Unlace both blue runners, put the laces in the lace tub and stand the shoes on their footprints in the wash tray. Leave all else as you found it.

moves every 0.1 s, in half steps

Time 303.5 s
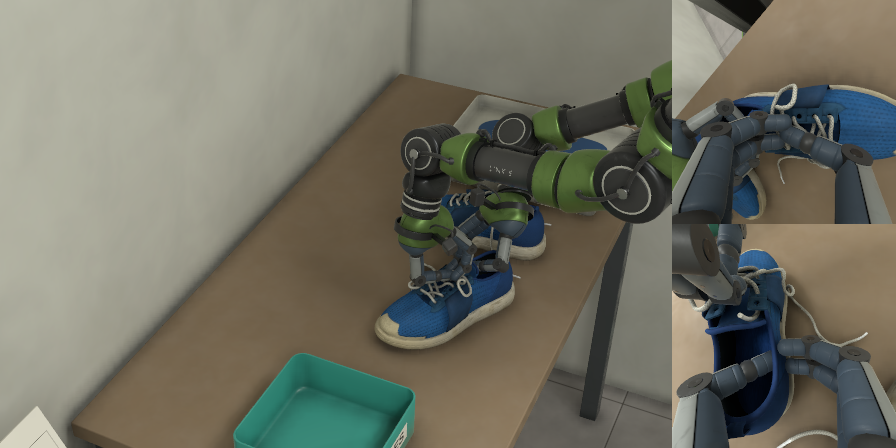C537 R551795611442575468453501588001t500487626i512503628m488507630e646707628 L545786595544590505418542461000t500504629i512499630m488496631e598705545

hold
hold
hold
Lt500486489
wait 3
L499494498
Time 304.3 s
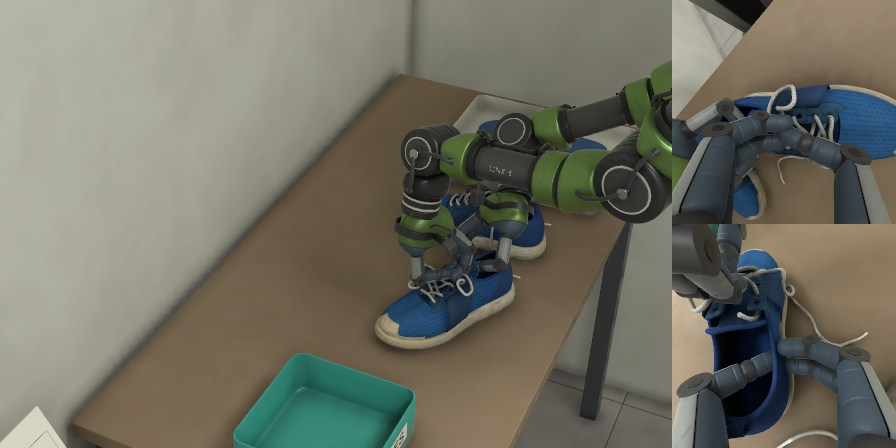C537 R551795611442575468453501588001t500487626i512503628m488507630e646707628 L545786595544590505418542461000t500502628i512500629m488497630e598705545

L497488497
L494480496
L490472493
L488464492
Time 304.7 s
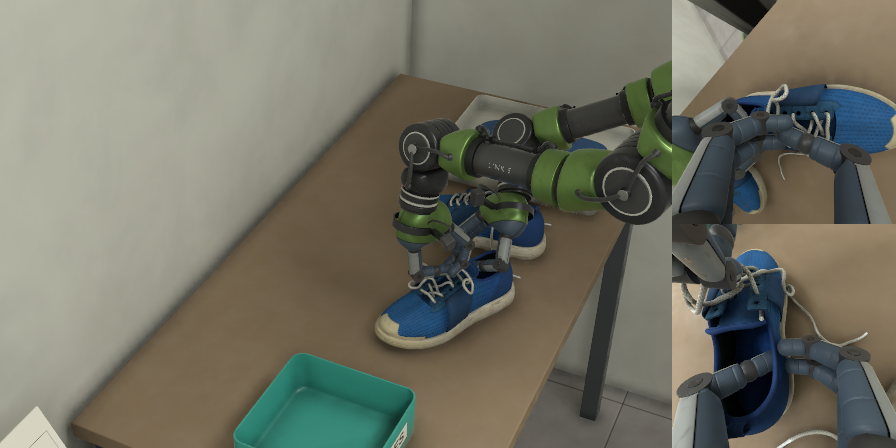C537 R551795611442575468453501588001t500487626i512503628m488507630e646707628 L544783594544590505418542461000t500502628i512500629m488497630e598705545

L483454492
L481446491
L474436492
L471428493
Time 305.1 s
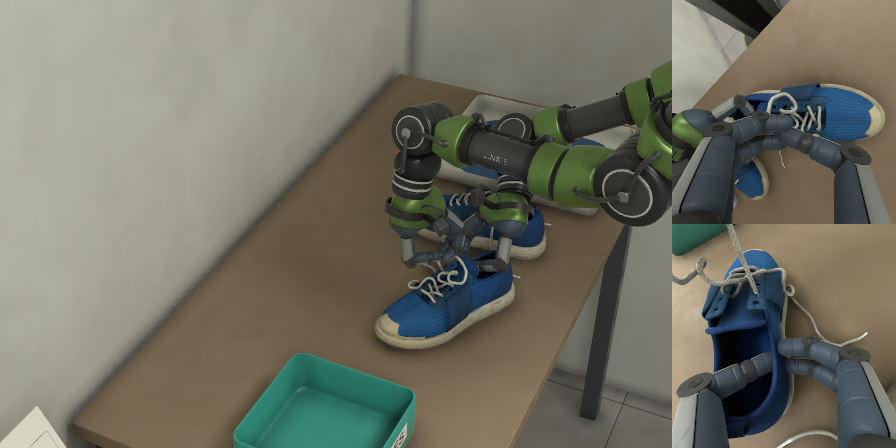C537 R551795611442575468453501588001t500487626i512503628m488507630e646707628 L541776593544590505418542461000t500502628i512500629m488497630e597705544

L463420497
L458416499
L453412503
L450414507
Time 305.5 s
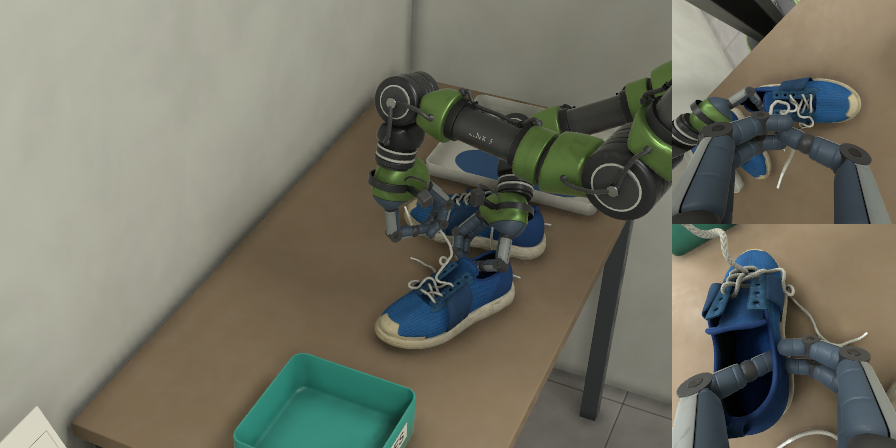C537 R551795611442575468453501588001t500487626i512503628m488507630e646707628 L535763593544590505418542461000t500502628i512500629m488497630e594703545

L456428509
L472454506
hold
hold
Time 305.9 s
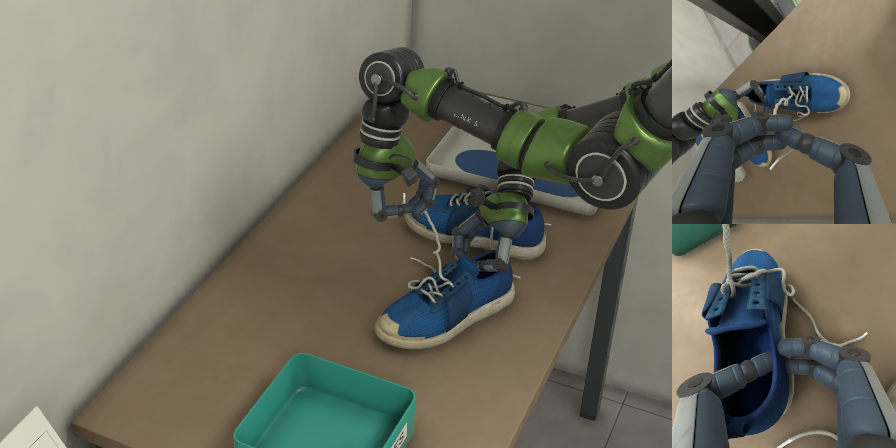C537 R551795611442575468453501588001t500487626i512503628m488507630e646707628 L529754594544590505418542461000t500502628i512500629m488497630e589701548

hold
hold
hold
hold
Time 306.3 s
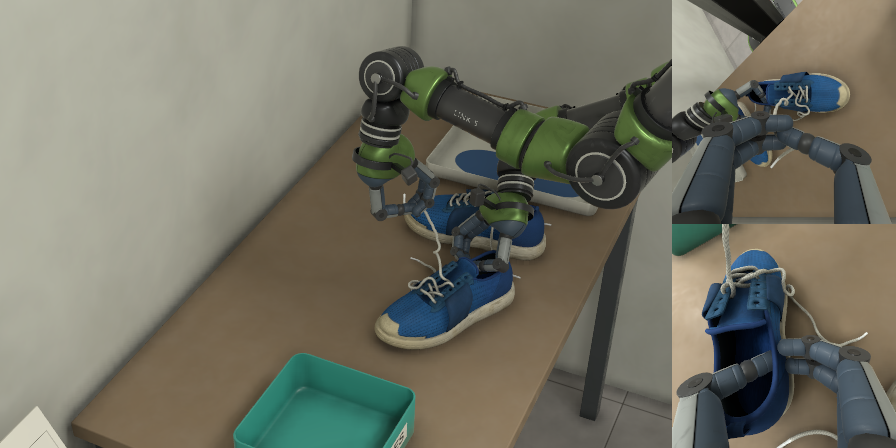C537 R551795611442575468453501588001t500487626i512503628m488507630e646707628 L529753594544590505418542461000t500502628i512500629m488497630e589701548

hold
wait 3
L499502503501498502500
L489522518507488506500
L477546537511474510500
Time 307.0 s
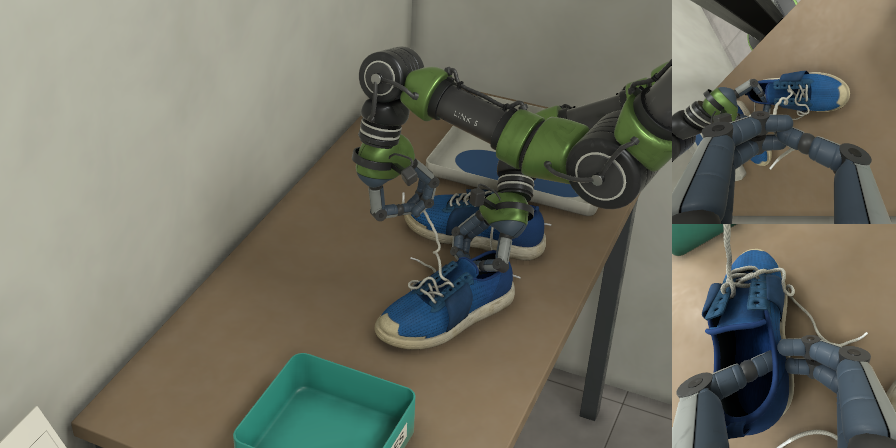C537 R551795611442575468453501588001t500487626i512503628m488507630e646707628 L528754595543590506418542460000t500502628i512500629m488497630e589701548

L471566553516464515500
L471574563516460517500
L478578567517458519500
L483578569517456519500
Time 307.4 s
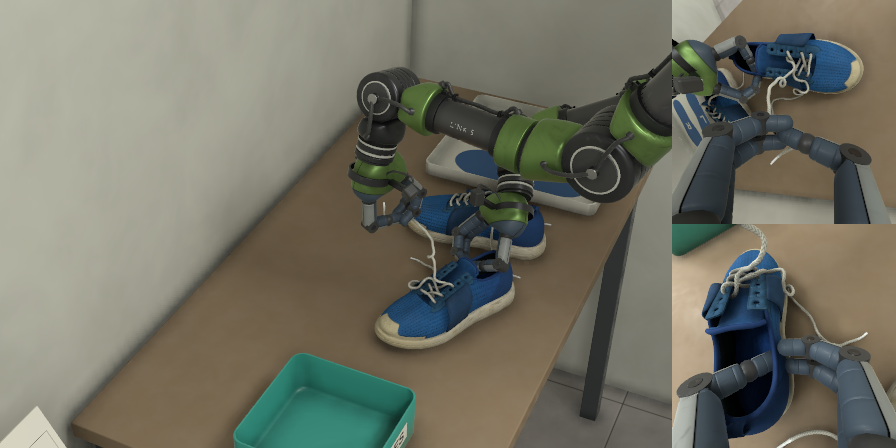C537 R551795611442575468453501588001t500487626i512503628m488507630e646707628 L524764603535592519424540449000t500502628i512500629m488497630e587699550

L496578570517458519500
L511578572517460519500
L528578571516462517500
L543576571516464515500
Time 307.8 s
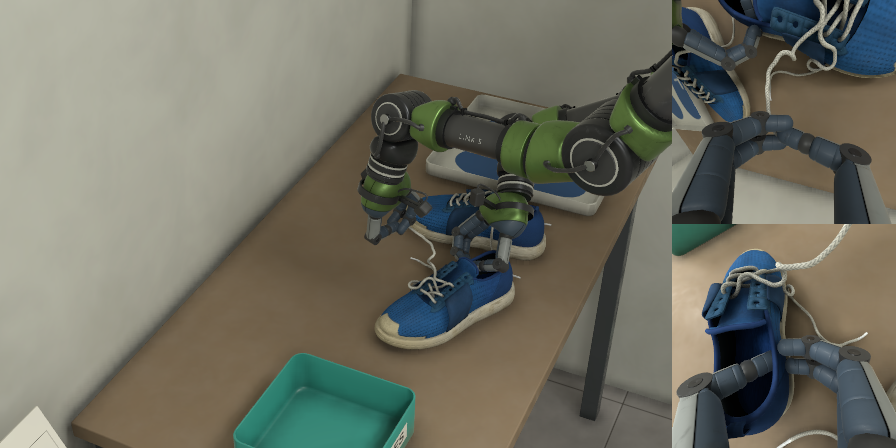C537 R551795611442575468453501588001t500487626i512503628m488507630e646707628 L524778616518592535434538435000t500502628i512500629m488497630e589699553

L559576568515466513500
L569572561513470514500
L556552543509478509500
hold
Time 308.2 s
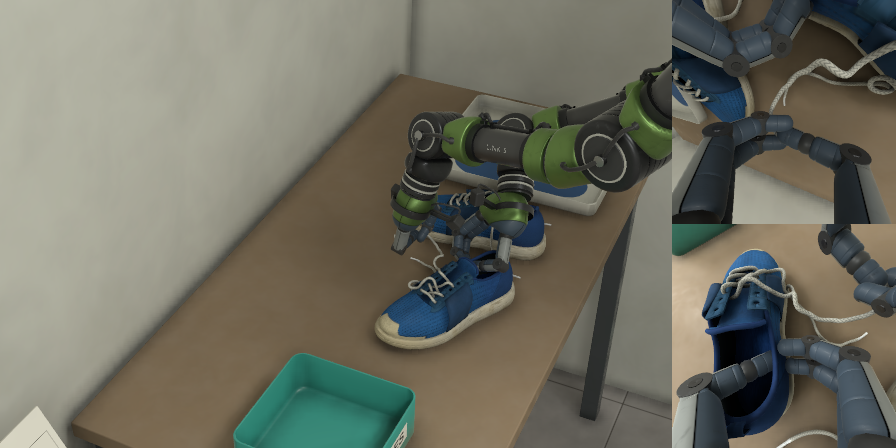C537 R551795611442575468453501588001t500487626i512503628m488507630e646707628 L533790626505590543443538427000t500502628i512500629m488497630e594700556

hold
hold
L500500500502500499500
L500500500
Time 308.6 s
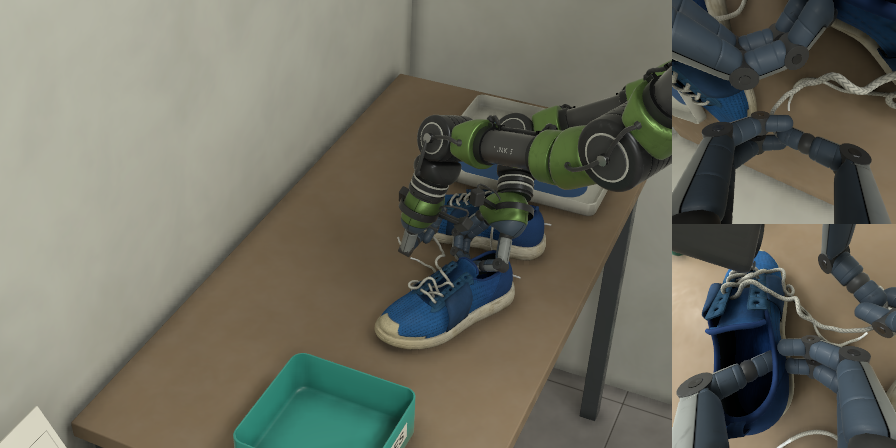C537 R551795611442575468453501588001t500487626i512503628m488507630e646707628 L534791628503590544445538426000t500502628i512500629m488497630e595700556

hold
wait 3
Lt500489491i500508495m500510493
Lt500503497i500495499m500498497
L502500499t500516501i500486501m500486500
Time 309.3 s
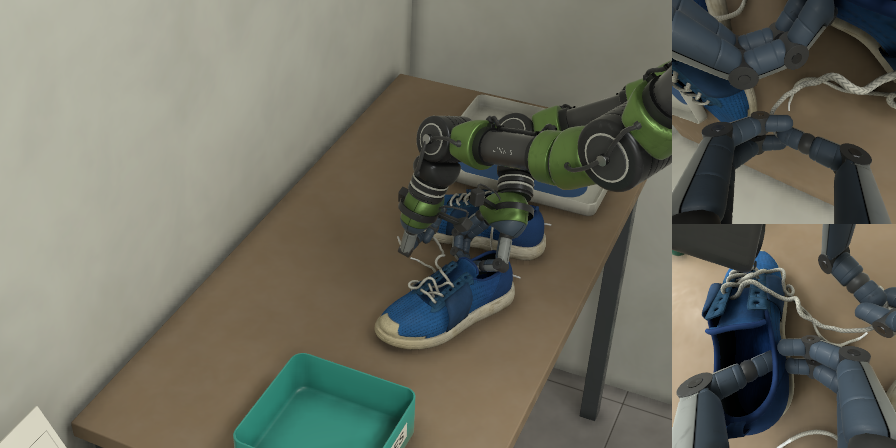C537 R551795611442575468453501588001t500487626i512503628m488507630e646707628 L534791628503589545445539426000t500502628i512500629m488497630e594700556

Lt500520502i500481501m500480500
Lt500521503i500483502m500479501
Lt500514502i500485502m500486501
Lt500507501i500491501m500494501
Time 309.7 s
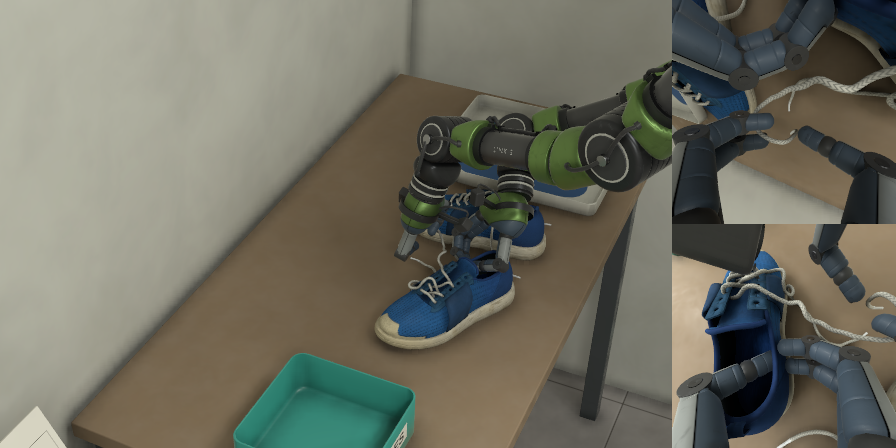C537 R551795611442575468453501588001t500487626i512503628m488507630e646707628 L534791628503589545445539426029t500524629i512480630m488476630e595700556

Lt500502500
L502498499
hold
L505488498
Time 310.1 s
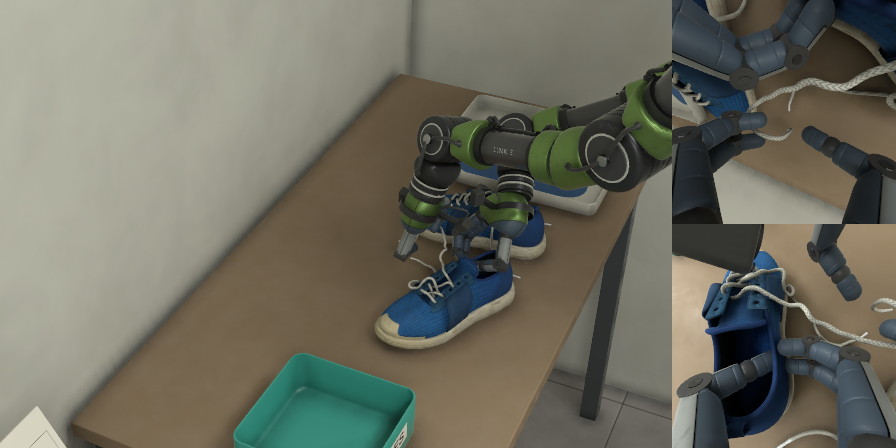C537 R551795611442575468453501588001t500487626i512503628m488507630e646707628 L534791628503589545445539426034t500526629i512475631m488474631e595700556

L509472496
L510456482499506498500
L505444463498514495500
L500444436494524487500
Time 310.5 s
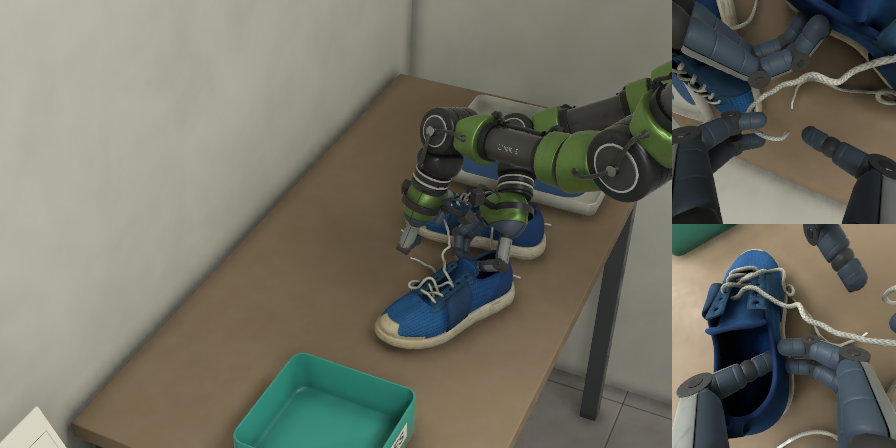C537 R551795611442575468453501588001t500487626i512503628m488507630e646707628 L536785625505590544443539427034t500526629i512475631m488474631e598703552

L497448416492534482500
L493460398490540478500
L493472387492544477500
L491482379492544477500
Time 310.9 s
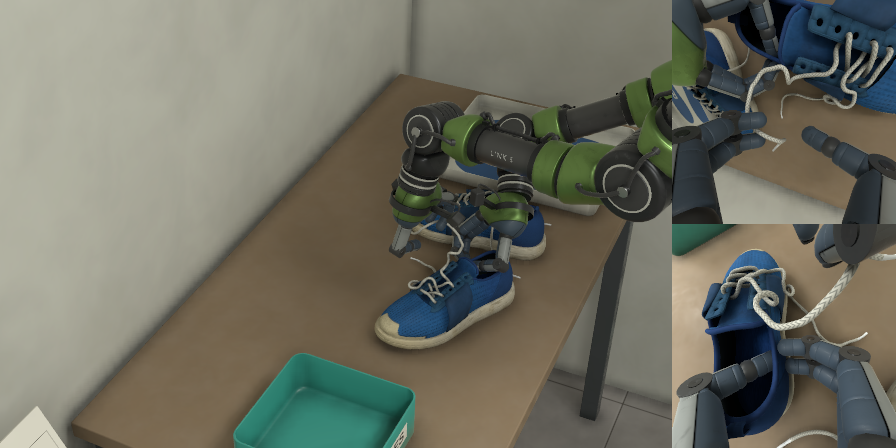C537 R551795611442575468453501588001t500487626i512503628m488507630e646707628 L535778611523590537434542438034t500526629i512475631m488474631e598705545

L492488376491544475500
L494494395491538480500
L496496432
hold
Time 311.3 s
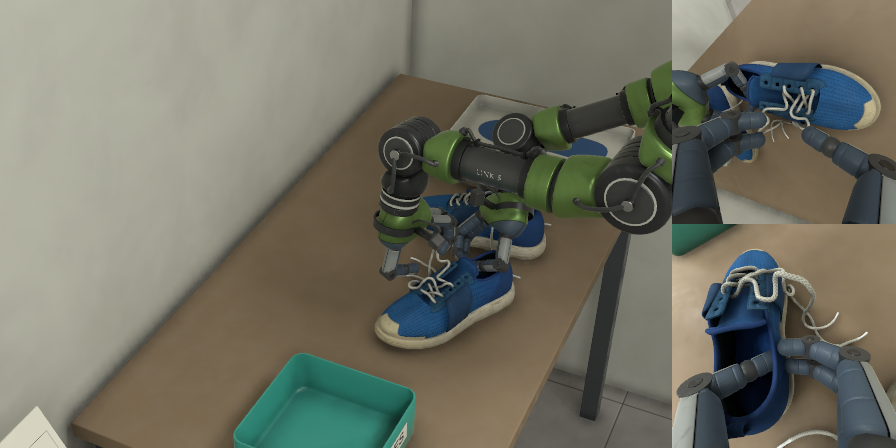C537 R551795611442575468453501588001t500487626i512503628m488507630e646707628 L534777593539588527427548451034t500526629i512475631m488474631e596705541

hold
hold
L502500499
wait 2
L503500501
hold
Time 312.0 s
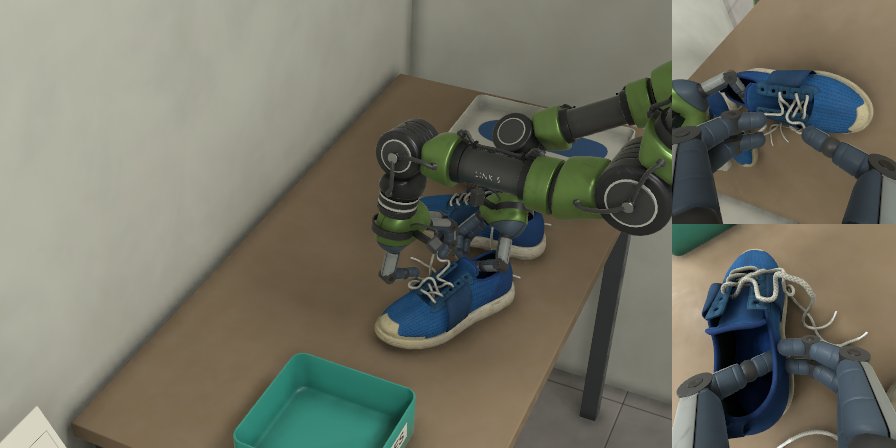C537 R551795611442575468453501588001t500487626i512503628m488507630e646707628 L534777592541588526427548452034t500526629i512475631m488474631e596705540

hold
hold
L512510501487510501500t500496500i500504500m500504500
L522522501475520503500t500488500i500512500m500512500
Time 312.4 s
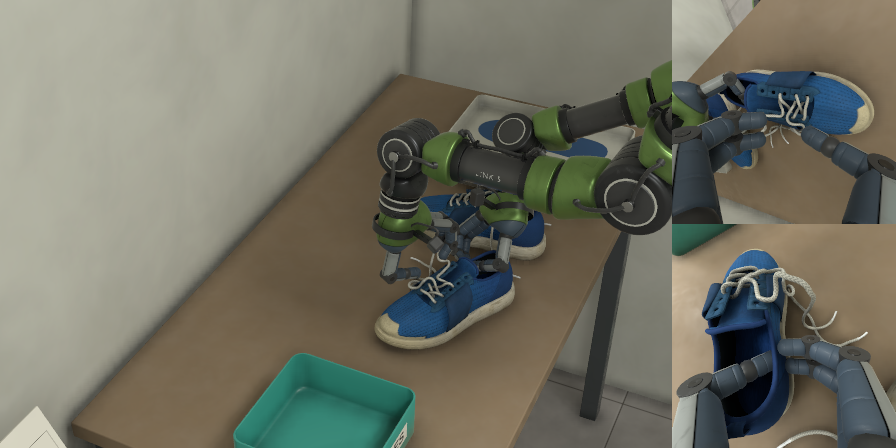C537 R551795611442575468453501588001t500487626i512503628m488507630e646707628 L535778592541588522426547452031t500524629i512477631m488476631e597705540

L530530504463528506500t500495500i500503500m500504500
L534534502460530505500t500495497i500504498m500504498
L532536503465526505500t500497500i500503500m500503500
L529538500473520503500t500496499i500504499m500504499
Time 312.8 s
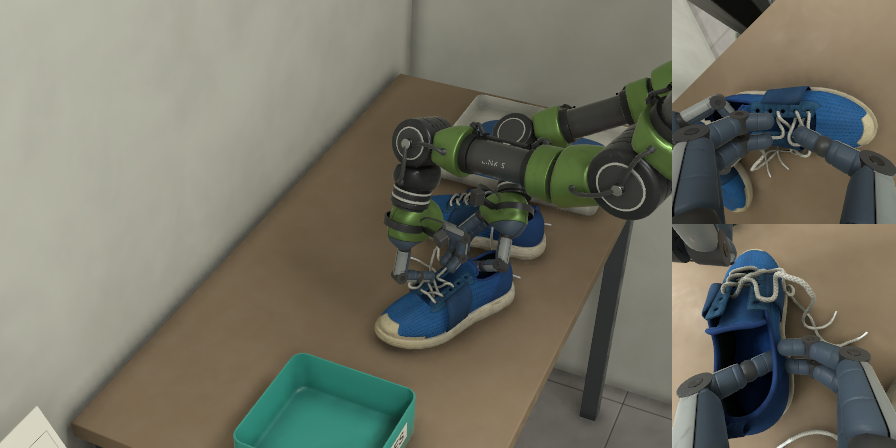C537 R551795611442575468453501588001t500487626i512503628m488507630e646707628 L540783592540592498418535456018t500517628i512483630m488482630e596704546

L527542497t500491496i500508497m500508497
L523542496t500498501i500502500m500503500
L516530497t500498499i500502499m500502499
Lt500494497i500506498m500506498
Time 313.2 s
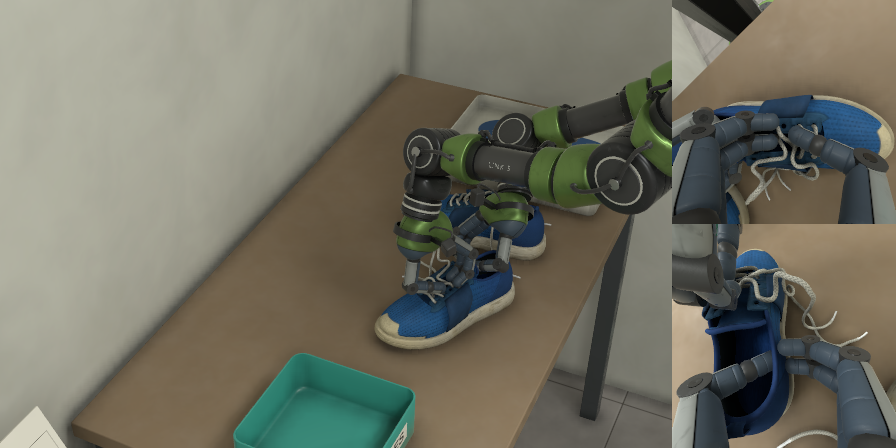C537 R551795611442575468453501588001t500487626i512503628m488507630e646707628 L543789591539592492416532457009t500513627i512487629m488487629e596703548

L504506498t500499500i500500501m500501500
Lt500497499i500502500m500503500
Lt500505504i500497503m500497503
Lt500506505
Lt500507505
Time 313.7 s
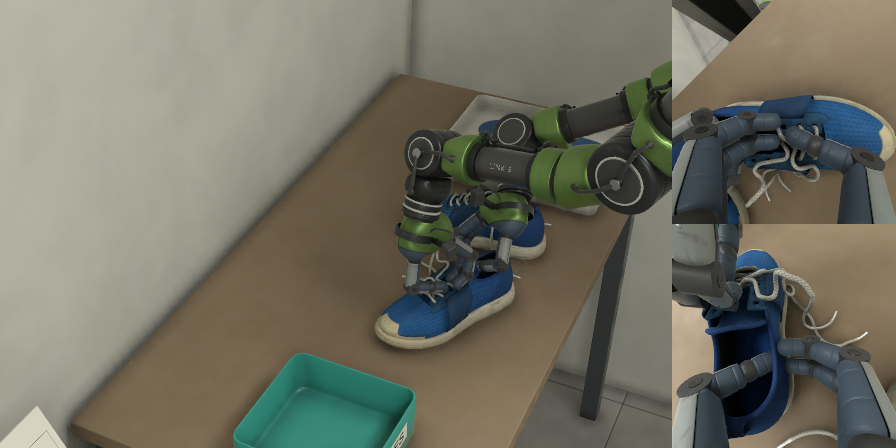C537 R551795611442575468453501588001t500487626i512503628m488507630e646707628 L543789591539592492416532457005t500510626i512488630m488488630e596703548

L502502499t500507505
Lt500501504i500504500m500504500
L502506499t500498503i500505500m500505500
Li500505500m500505500
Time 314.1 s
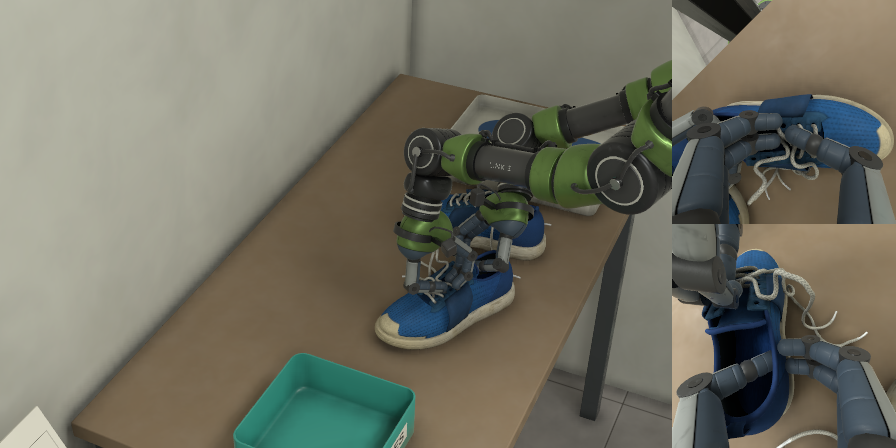C537 R551795611442575468453501588001t500487626i512503628m488507630e646707628 L543789591539592492416532457002t500509628i512490631m488491631e596703548

Lt500497502i500505500m500505500
Lt500497501i500505500m500505500
Lt500497502i500505500m500506500
Lt500496501i500505500m500506499
Lt500496501i500505500m500507499
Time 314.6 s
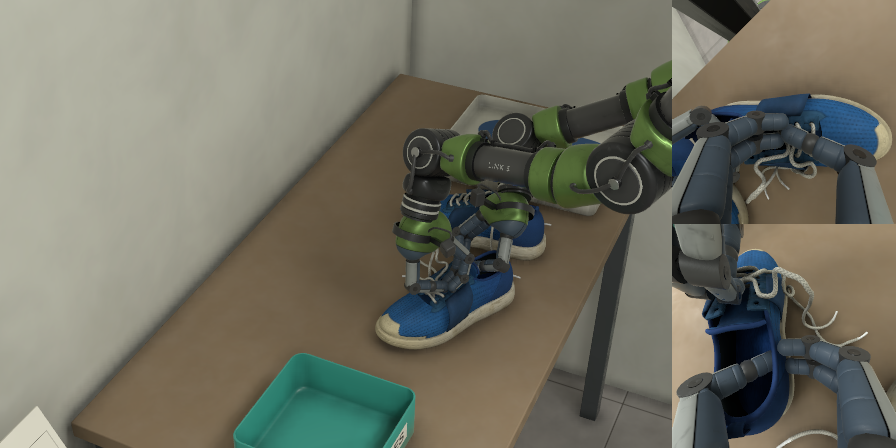C537 R552795611442575468453501588001t500487626i512503628m488507630e646707628 L543789591539592492416532457000t500506629i512496631m488494632e596703548

Lt500496500m500506498
Lt500497498i500503497m500505496
Lt500491494i500509494m500510493
Lt500485489i500513491m500515490
Lt500485489m500514490
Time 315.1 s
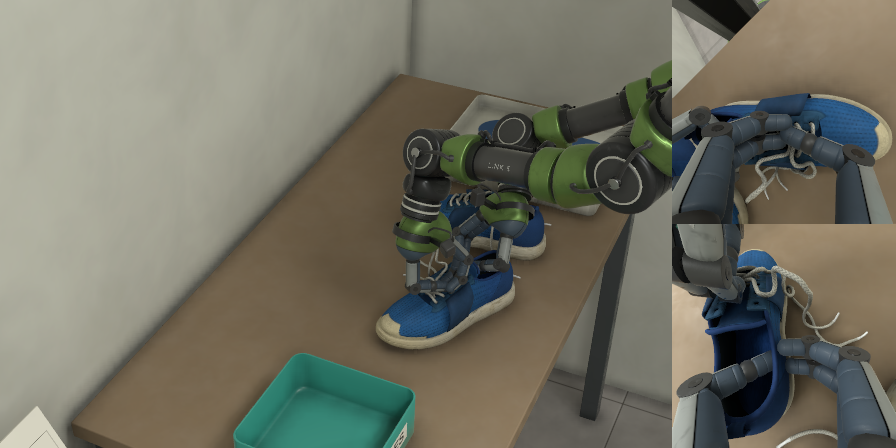C537 R552795612442575468453501588001t500487626i512503628m488507630e646707628 L543789591539592492416532457000t500505628i512499630m488497631e596703548

Lt500488492i500509494m500512493
Lt500490494i500506496m500509494
L506502499t500493496i500504497m500507496
Lt500495498i500502498m500505497
L504500498t500497499i500501499m500503498
L502498499
L499496498t500497499
L497494499
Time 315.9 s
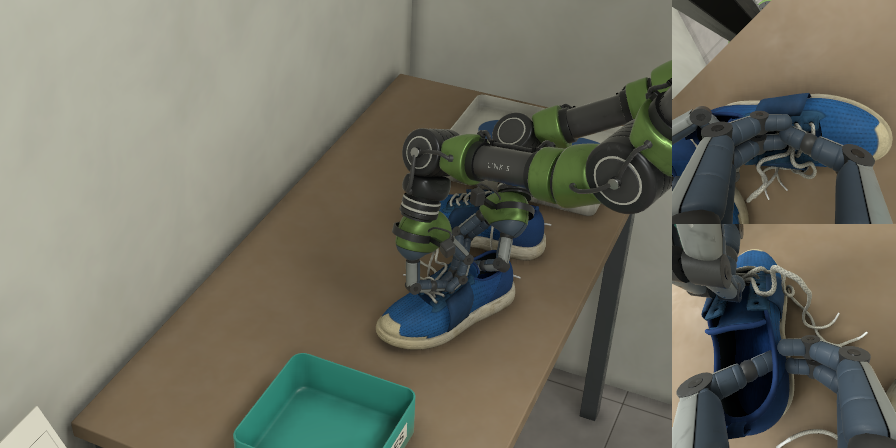C537 R552795612442575468453501588001t500487626i512503628m488507630e646707628 L543789591539592492416533457000t500504628i512499631m488497631e596703548

L493494499t500496499m500504498
L491492500i500504498
L487492501t500496498m500505497
L485490505t500495497m500506496
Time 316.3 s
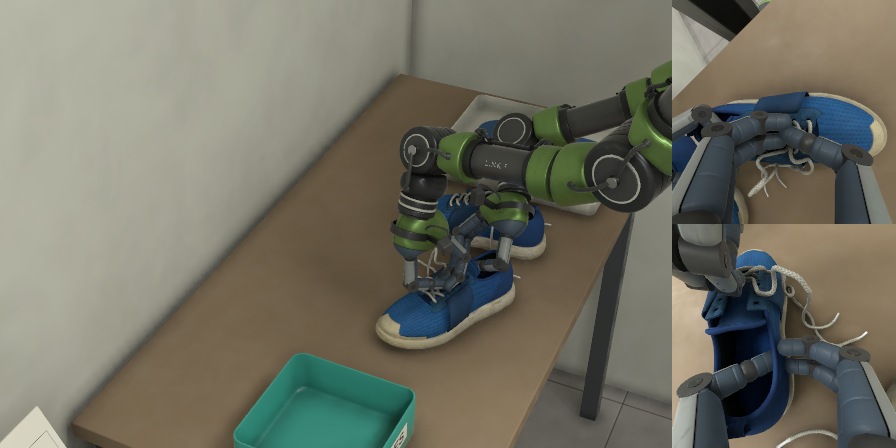C537 R552795612442575468453501588001t500487626i512503628m488507630e646707628 L542788591540592492416533457000t500504629i512498631m488496632e595703549

L479490507i500505497
L476490511t500494497
L475492513t500494496i500506496m500506496
L478494514
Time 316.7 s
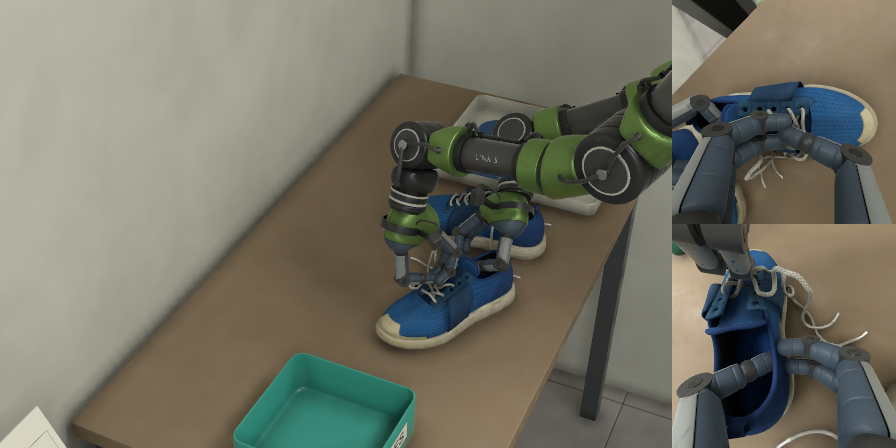C537 R552795612442575468453501588001t500487626i512503628m488507630e646707628 L538787593539592492416533457000t500503628i512498631m488498631e592701551

L485496511t500493496i500507496m500507496
Lt500493496i500507496m500507496
Lt500493495m500508495
Lt500492495i500508496
Lt500502502i500497500m500498500
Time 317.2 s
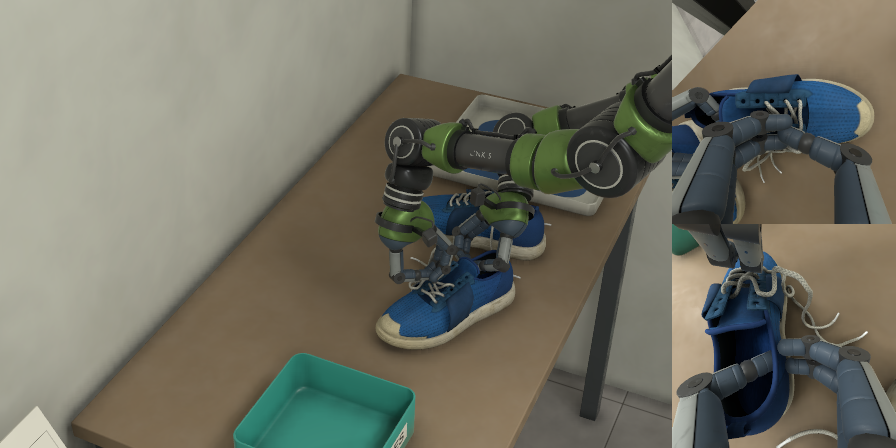C537 R552795612442575468453501588001t500487626i512503628m488507630e646707628 L536786594539592492416533457000t500503628i512499631m488498631e590700553

Lt500503501m500497500
Lt500503501i500497500
hold
Lt500501500m500501499
Lt500499500i500500499
hold
Li500501499
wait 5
Lt500506501i500495501m500495500
Lt500514501i500485501m500486500
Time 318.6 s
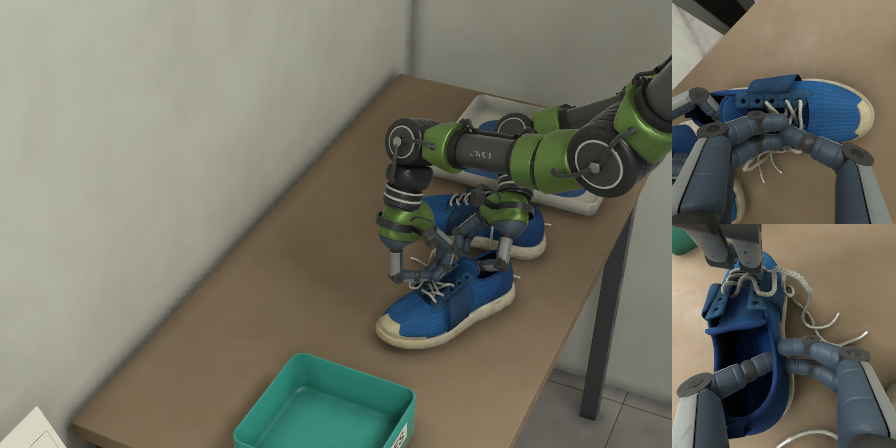C537 R552795612442575468453501588001t500487626i512503628m488507630e646707628 L536786594539592492416533457000t500504629i512496630m488496631e590700553

Lt500518501i500480500m500480500
Lt500517500
hold
hold
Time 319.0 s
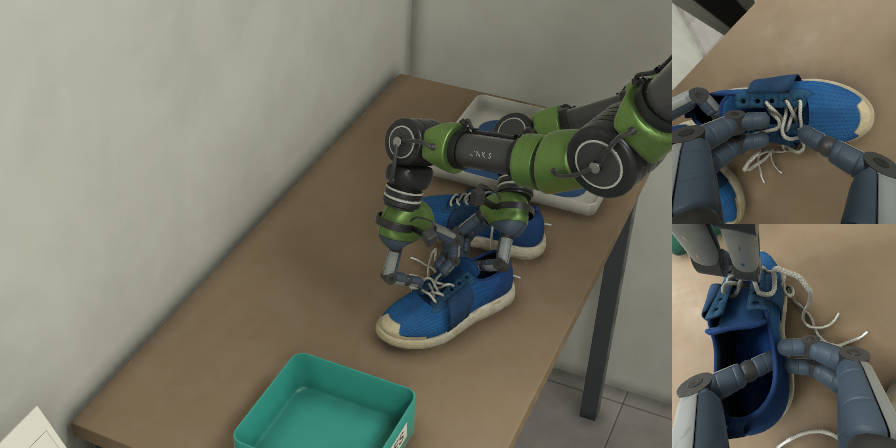C537 R552795612442575468453501588001t500487626i512503628m488507630e646707628 L536786594539592492416533457030t500524630i512477631m488477631e590700553

Li500498500
L502500499
L504500498
L506498499
L506484504
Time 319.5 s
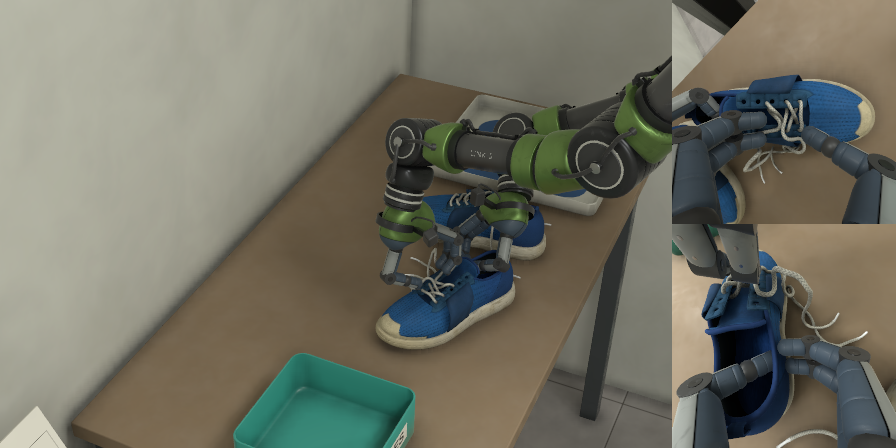C537 R552795612442575468453501588001t500487626i512503628m488507630e646707628 L537786594539592492416533457034t500526629i512475631m488475631e590700552

L505468506
L501458506506496499500
L497458499515490500500
L496464491523482498500
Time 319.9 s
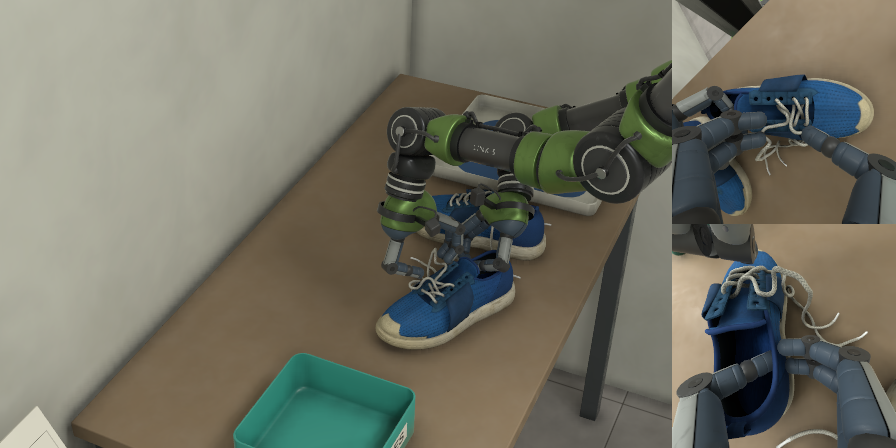C537 R552795612442575468453501588001t500487626i512503628m488507630e646707628 L537781595539592495417534456034t500526629i512475631m488475631e592701550

L498472486531478497500
L499478483536474497500
L499482483534474498500
L499488487525482497500
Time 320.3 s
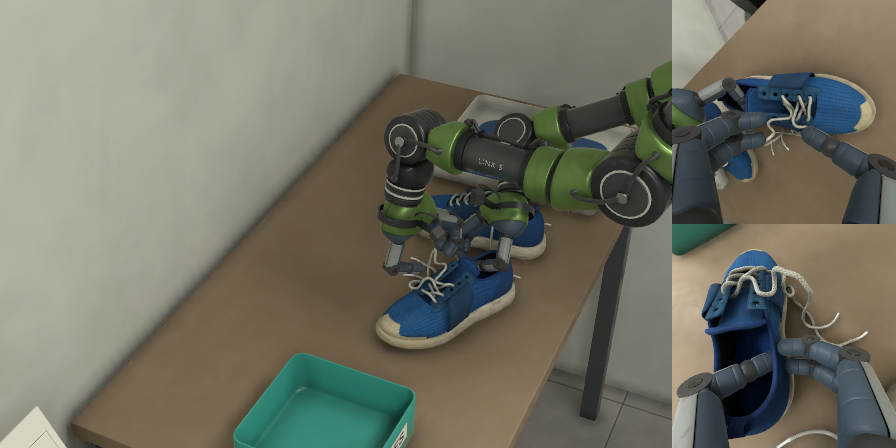C537 R552795612442575468453501588001t500487626i512503628m488507630e646707628 L537777594540590517423543453034t500526629i512475631m488475631e597705542

L501492493513490499500
hold
hold
hold
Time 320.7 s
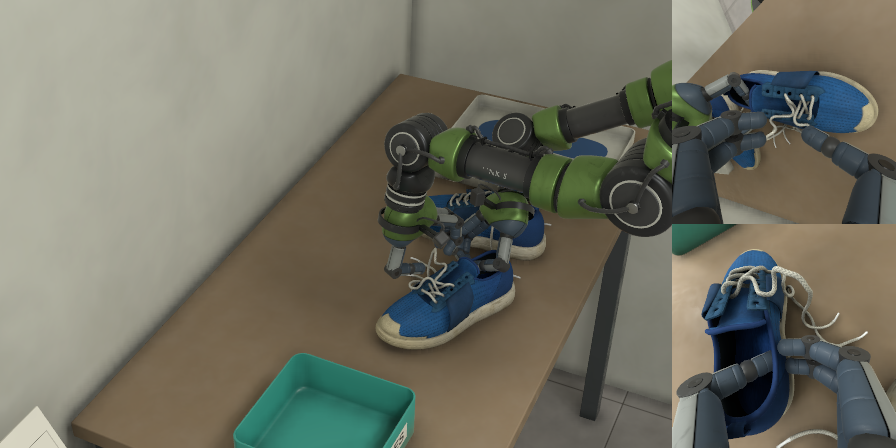C537 R552795612442575468453501588001t500487626i512503628m488507630e646707628 L537776593539589524425546452034t500526629i512475631m488475631e598706540

L502502499498500501500t500499500i500501500m500501500
L510514498487504499500t500491500i500509500m500510500
L518526496472508502500t500498499i500501499m500502499
L526536495463512501500t500492497i500506498m500506498
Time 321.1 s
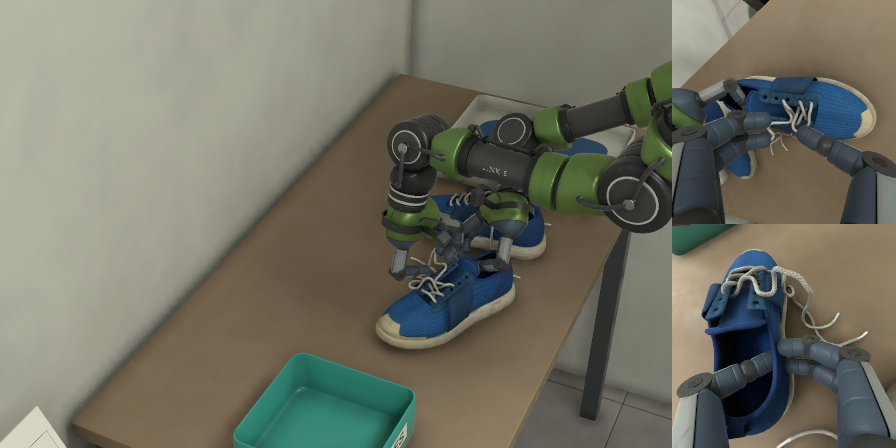C537 R552795612442575468453501588001t500487626i512503628m488507630e646707628 L538779592540591515424542450025t500521629i512479630m488480631e598706541

L528540494460514503500t500495500i500505500m500506499
L528542494466512502500t500496501i500504501m500505500
L526540495474508501500t500497502i500504501m500504501
L522540495i500502500m500501500
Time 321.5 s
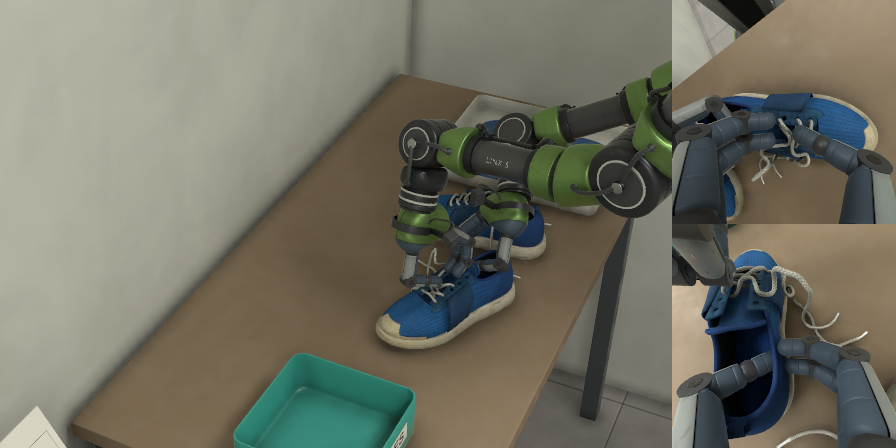C537 R552795612442575468453501588001t500487626i512503628m488507630e646707628 L543785591539592496421532448015t500517629i512484631m488485630e596704547

L520540495t500493496i500506498m500505498
L512528497t500498500i500503500m500502500
L508516499t500495498i500503499m500504499
Lt500502502i500499501m500499502
L504506498t500500501i500501500m500501501
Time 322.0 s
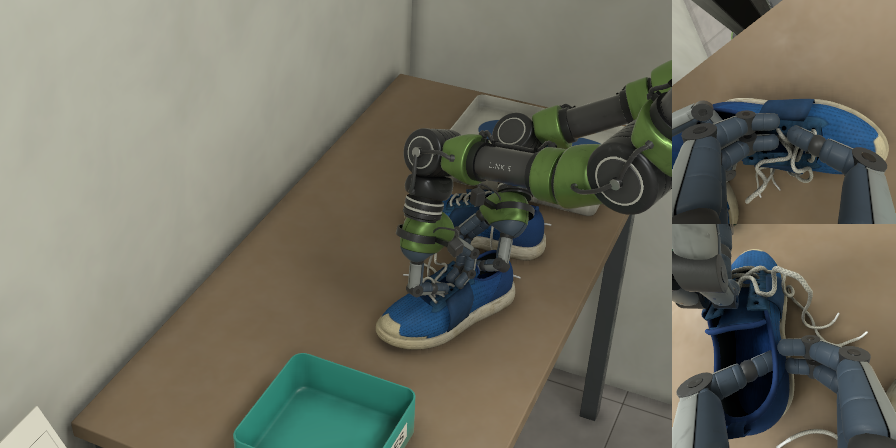C537 R552795612442575468453501588001t500487626i512503628m488507630e646707628 L544789591539592495421531448007t500512627i512487630m488488629e596703548

Lt500498500i500503499m500502500
Lt500499500i500503499m500501500
Lt500495498i500505498m500504498
Lt500495498i500504498m500504498
Lt500497499i500502499m500503499
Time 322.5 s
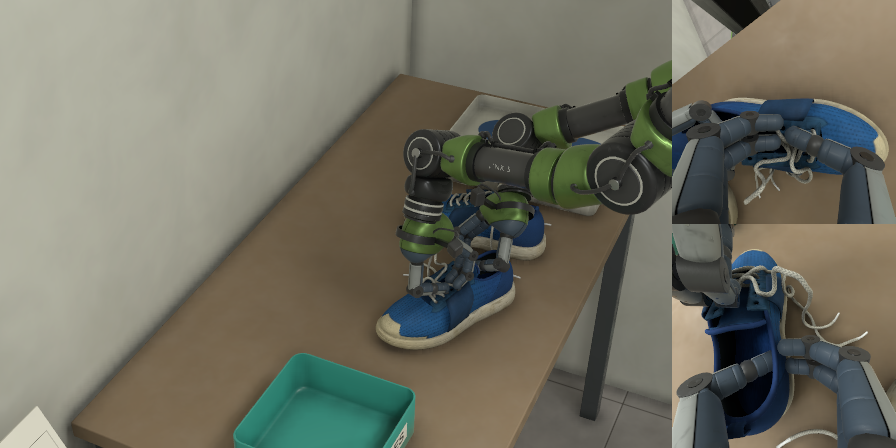C537 R552795612442575468453501588001t500487626i512503628m488507630e646707628 L544790591539592495421531448000t500508626i512491628m488491628e596703548

Lt500498500i500502500m500502500
Lt500500502i500500501
Lt500501502i500499501m500500501
L504500498i500499501
L504500498i500500501
L504498498t500500501m500501500
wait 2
Li500501500m500501500
Lt500499500i500501499m500502500
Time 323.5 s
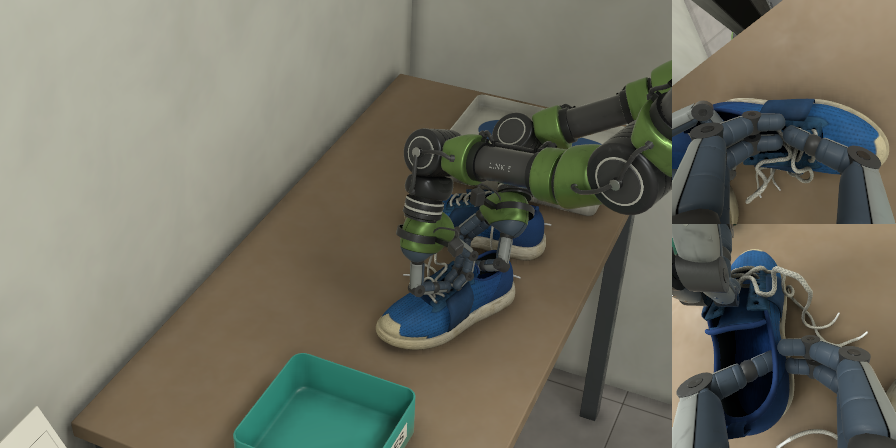C537 R552795612442575468453501588001t500487626i512503628m488507630e646707628 L544789591539592495421531448000t500507627i512493629m488493629e596703548

Lt500498500i500502499
L501500497t500497499m500502499
Lt500497499i500502499m500503499
L498496496t500497499i500502499m500504499
L497494497t500496498i500503499
L495492498m500505498
L493490499t500496498i500503499
